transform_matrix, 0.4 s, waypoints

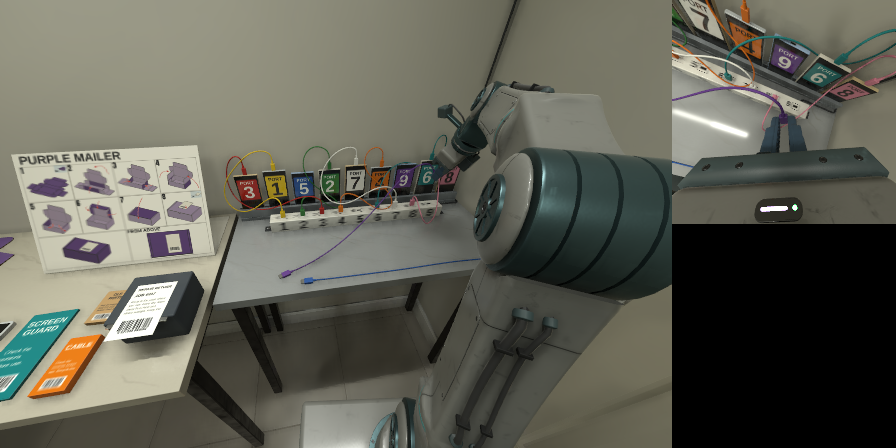R 579 -159 190, 53 4 -85, 51 -82 28, 11. Head -2 38. Camera 10 147 464, 79 -3 -61, -3 -100 0
matrix: 0.681 0.509 0.527 0.579 0.578 -0.815 0.040 -0.159 0.449 0.277 -0.849 0.190; gripper: 0.011
head: -0.033 0.661

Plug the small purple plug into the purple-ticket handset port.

matrix: 0.658 0.229 0.717 0.636 0.227 -0.969 0.102 -0.141 0.718 0.095 -0.690 0.213; gripper: 0.000
